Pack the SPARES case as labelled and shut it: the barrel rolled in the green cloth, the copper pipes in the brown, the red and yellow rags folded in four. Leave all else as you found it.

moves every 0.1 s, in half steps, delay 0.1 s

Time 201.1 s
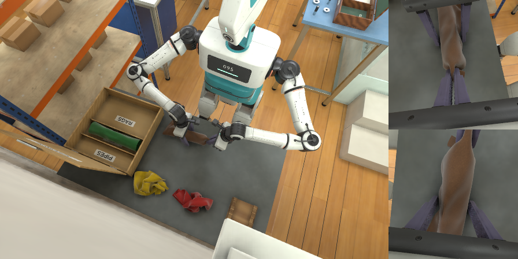C566 R485795365518598492462500407071e422731425 L510780354459590516538500593006e612729335

hold
R500500500500500500494
hold
R500500500500500500497
hold
R500500500500500500494
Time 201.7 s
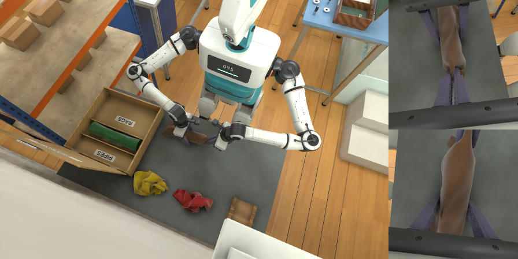C566 R485795365518598492462500407062e422731425 L510780354459590516538500593006e612729335

hold
R500500500500500500497
hold
R500500500500500500494
hold
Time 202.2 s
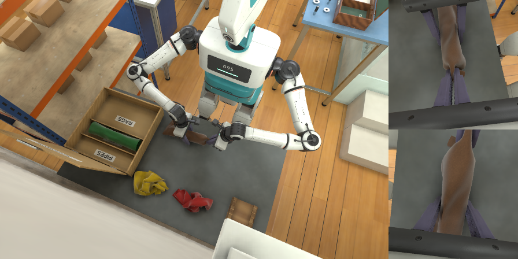C566 R485795365518598492462500407053e422731425 L510780354459590516538500593006e612729335

hold
hold
R500500500500500500494
hold
R500500500500500500497
hold
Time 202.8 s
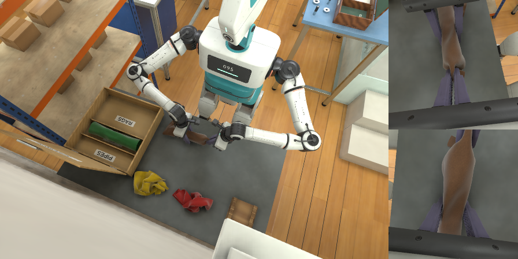C566 R485795365518598492462500407041e422731425 L510780354459590516538500593006e612729335

R500500500500500500494
hold
hold
hold
R501500502500498500494
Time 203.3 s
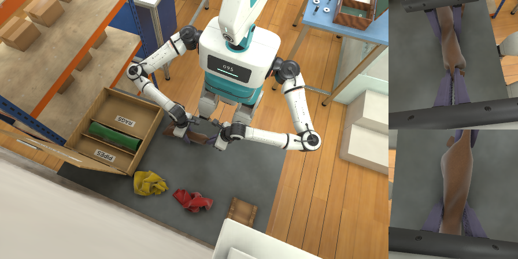C566 R485795365518598492462500408037e422731425 L510780354459590517538500593006e612729335

hold
hold
hold
hold
hold
R498494501502500506500
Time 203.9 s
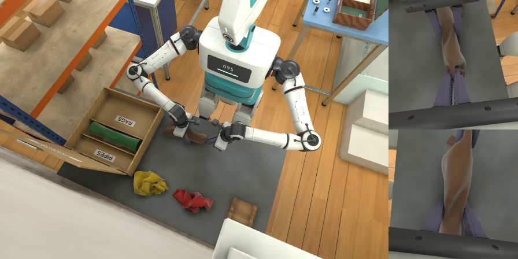C566 R486795365518598492462500407036e422731425 L510780354459590517538500593006e612729335

R497490500504500509500
R497488500505500511500
R498488501504500512500
R498486501505498514500
R498484501505498514500 L500502500499500498540
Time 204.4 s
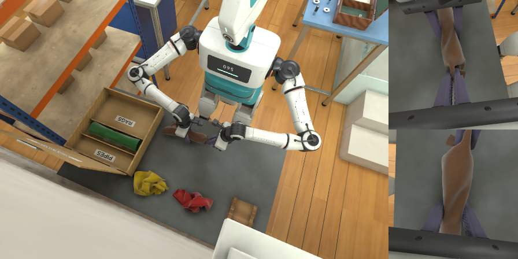C566 R485793365509600496462500408036e424729420 L510780354459590517538500593006e612729335

R497486502504500512500 L500502500499500498540
R497488502505500511500 L500500500500500500540
R500492500 L500500500500500500540
R499496498500500503500 L500500500500500500532
hold
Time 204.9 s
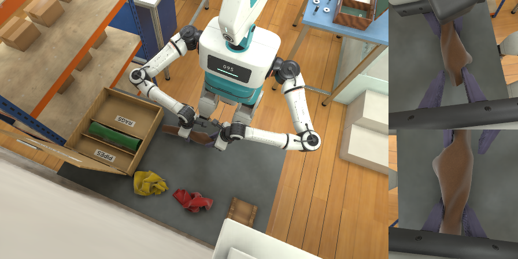C566 R484791365500600500462501407036e428726414 L511781354460590516538500593046e612729335

L503498500
L518486494
L532474487
L540470484
R500496500 L540472484
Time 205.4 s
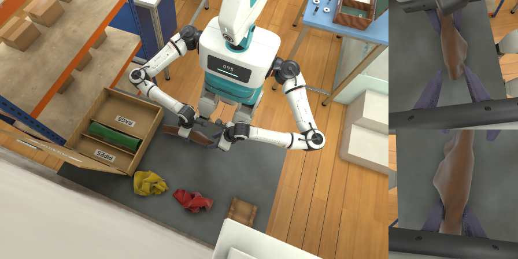C566 R484791365500600500462500407036e427726415 L515777352459590516538500593050e616727335

R500494500 L538484481500506503500
R500490500 L535498480496512505500
R502490499 L534504478495514506500
R500490500 L533502477493516507500
R501488502 L533502477495516506500
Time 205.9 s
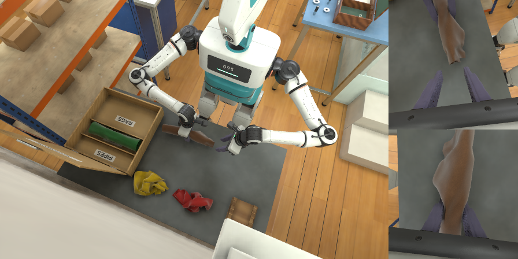C566 R484789365500600500462500407036e427725414 L525774346457589517546505589050e627725339

R501488502 L533504477495516506500
R500490500 L533504477495516506500
R500490500 L531502478495514506500
L520500486
L507500495498502501500
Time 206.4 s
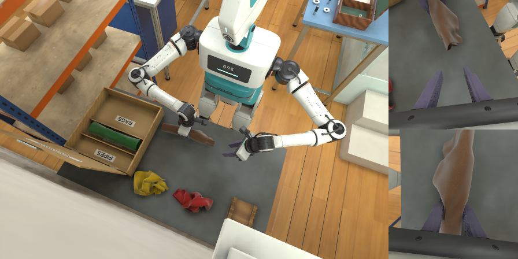C566 R484787365500600500462500407036e427724414 L534775340454587519557513581050e637724344

hold
hold
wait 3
R498488497
R495476493
R496472491
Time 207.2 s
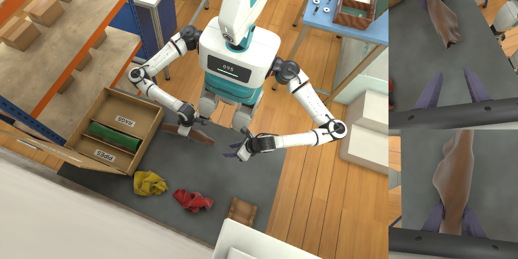C566 R484785365500600500462500407036e427724414 L534775340454587519557513581050e638724344

R494472492
R491468491498500501500
R490460490494500502500
R491456491491500504500
R490456493491500504500
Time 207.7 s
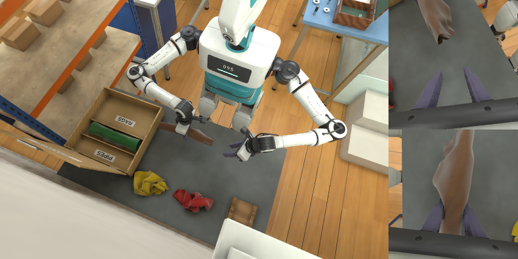C566 R482776362499600497462497407036e427720413 L534775340454587519557513581050e638724344

R490458493492500503500
R487460492492500503504
R477466492
R465476493
R460482492
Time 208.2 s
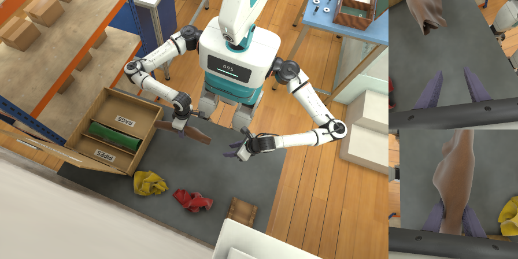C566 R477766360496599491463490408036e425714415 L534775340454587519557513581050e638724344

R457482491
R460482492
R460482492
R460482492
R455482492
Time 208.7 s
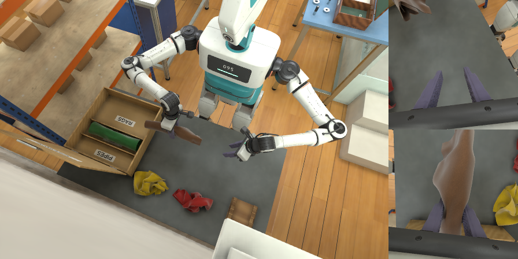C566 R466762358497600491462490408036e421712420 L534775340454587519557513581050e638724344

R448488493497500502500
R438494492495502503500
R434498490493500505500
R434500490492500503500
R434500490492500503500
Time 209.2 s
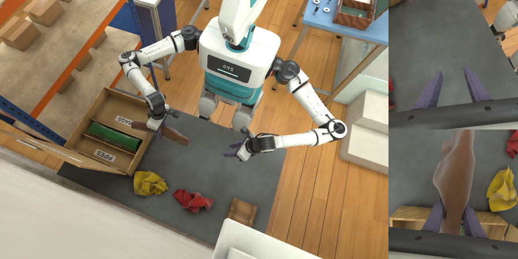C566 R450760356494599487463486408036e417711427 L534775340454587519557513581050e638724344

R435498492494500502500
R434496490495500503500
R434498490493500505500
R435498492492500503500
R434498493492500503500
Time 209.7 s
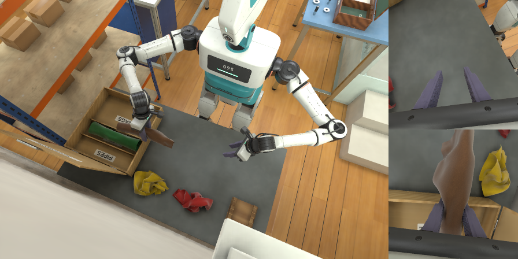C566 R432760353492598481463479409036e414711435 L534775340454587519557513581050e638724344

R434498490492500503500
R434498490493502505500
R435498492493502505500
R434498493494500502500
R435498492494500502500
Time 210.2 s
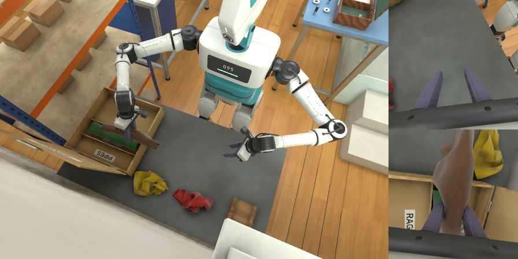C566 R414760351489596475463472411036e412712441 L534775340454587519557513581050e638724344

R434498490492500503500
R434496490493500505500
R437496491493500505500
R447500491
R457506491
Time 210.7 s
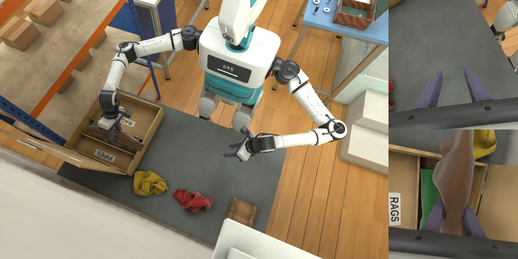C566 R396760349487594469464466413035e412712443 L534775340454587519557513581050e638724344

R463506489498500501504
R463506489
R463506489
R463508489500500500500
R463506489
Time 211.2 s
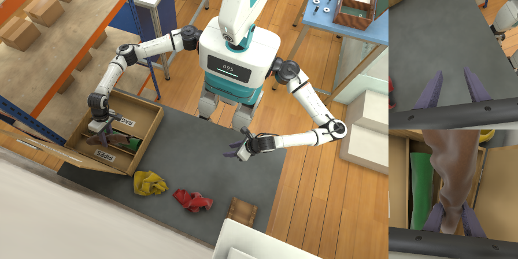C566 R385763346487594469465466413035e413713439 L534775340454587518557513581050e638724344

R464506491
R463506492
R464506491
R471508491
R480512492
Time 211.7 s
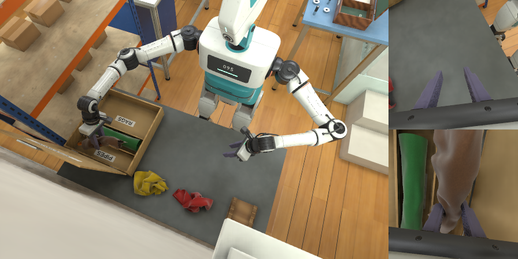C566 R375766344488594469465466413035e415713433 L534775340454587518557513581050e638724344

R484514494
R485514496
R489508498
hold
hold
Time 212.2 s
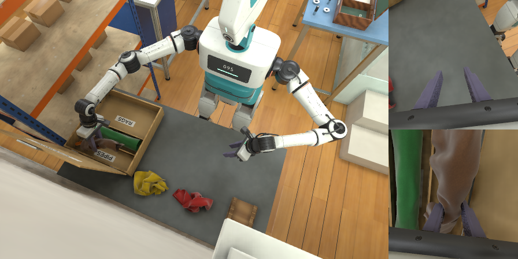C566 R372768342487594469464466413035e417713429 L534775340454587519557513581050e638724344

hold
hold
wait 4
R497502495494500502500
R496506491489500505500
R495508489487500506500
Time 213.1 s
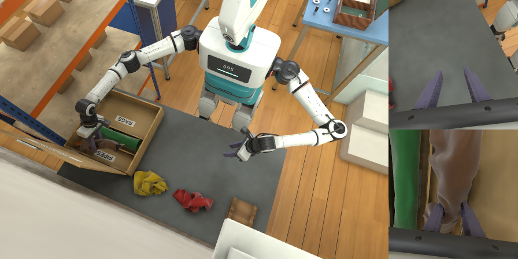C566 R372769341486593466465463414034e416714430 L534775340454587519557513581050e638724344

R495508489486500505500
R496508488486500505500
R496510491488500504500
R495514493
R499518498498498501500
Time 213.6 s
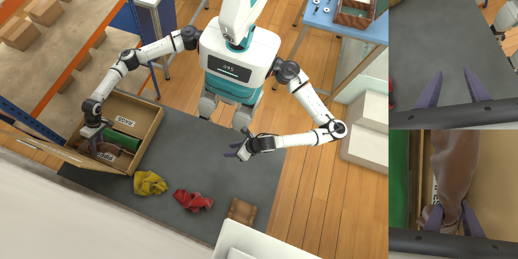C566 R372771338482588456466452419034e414717436 L534775340454587519557513581050e638724344

R500522500
R498522501
R497524502503500500500
R497526502
R496526505
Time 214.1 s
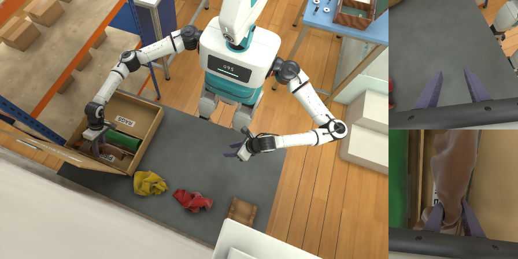C566 R373775336482588457466453418034e415719435 L534775340454587518557513581050e638724344

R495526506502500499500
R493526505
R492526506503498500500
R490518507
hold
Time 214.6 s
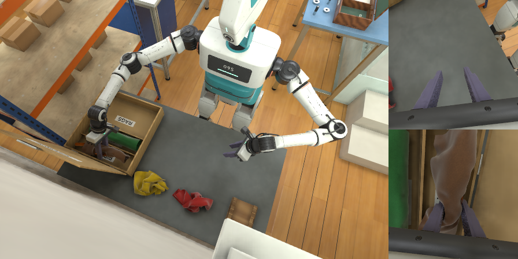C566 R375780336483589458466454418034e416721434 L534775340454587519557513581050e638724344

hold
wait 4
R492508506
R500508503
R507508503
R510506500
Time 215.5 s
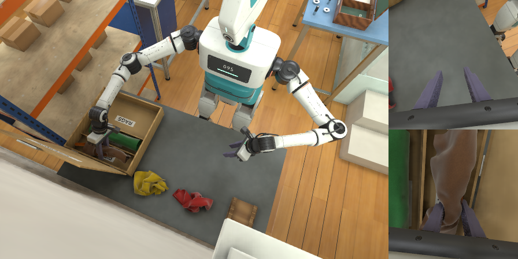C566 R376781336482589458466455418034e416721434 L534775340454587519557513581050e638724344

R510506500503500498500
R507508500508500497500
R506510501508500497500
R507512503508500497500
R505512504509500496500
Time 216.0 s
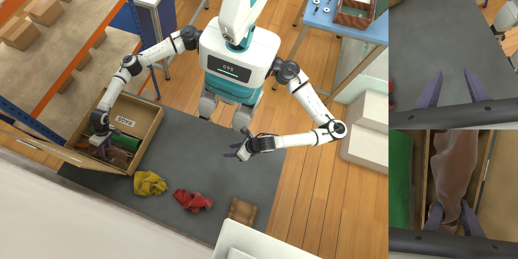C566 R378784336485591462465459416034e417721431 L534775340454587519557513581050e638724344

R506512501509500496500
R506512501509500499500
R504512502509500499500
R502512503508500497500
R502510503508500497500
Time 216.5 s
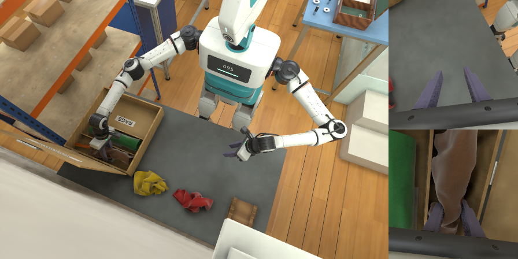C566 R379787336487595470464468412034e420721425 L534775340454587518557513581050e638724344

R502510503508500497500
R501510504509500496500
R501510504509500496500
R502508503508502497500
hold
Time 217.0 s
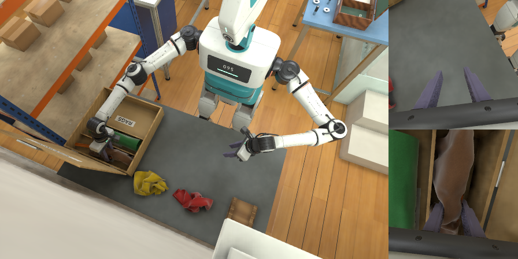C566 R379790337491597478464476410034e424720417 L534775340454587519557513581050e638724344

R501502502502500499500
R501500502502500499504
hold
hold
hold
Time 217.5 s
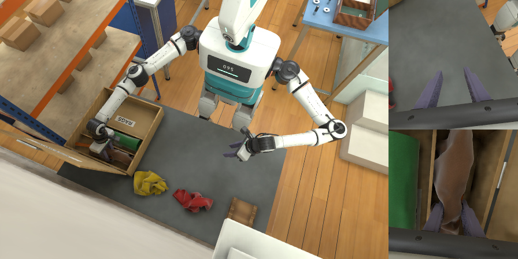C566 R380791337491598480463478410034e426720414 L534775340454587519557513581050e638724344

hold
hold
hold
hold
hold
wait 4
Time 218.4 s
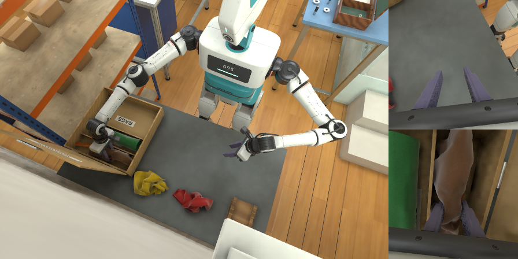C566 R380791337491597480463478410034e426720414 L534775340454587519557513581050e638724344

hold
hold
hold
hold
hold
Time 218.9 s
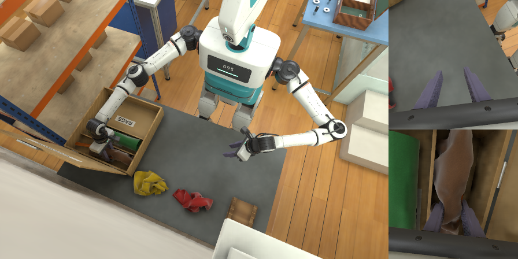C566 R380791337491598480463478410034e426720414 L534775340454587519557513581050e638724344

hold
hold
hold
hold
hold
hold
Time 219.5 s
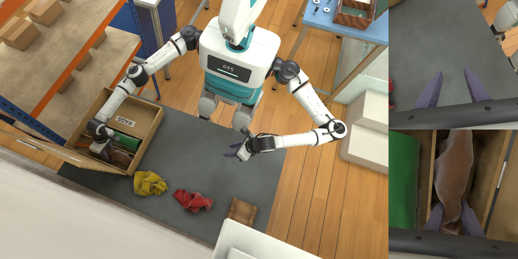C566 R380791337491598480463478410034e426720414 L534775340454587519557513581050e638724344

hold
R500498500500500500504
hold
hold
hold
R500502500500500500490
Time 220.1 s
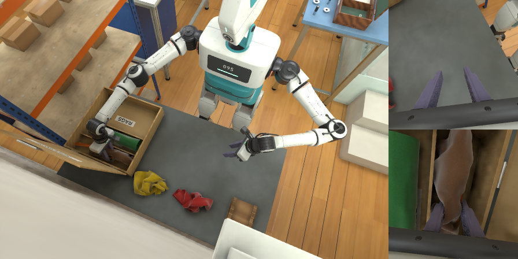C566 R380791337491598480463478410032e426720414 L534775340454587519557513581050e638724344

R500506500500500500518
hold
hold
hold
hold
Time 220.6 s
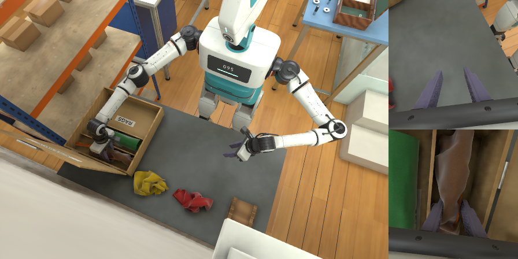C566 R380792337491597479463478410048e426720414 L534775340454587519557513581050e638724344

hold
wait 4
R500498500
R501484504
R502468506
R501462509
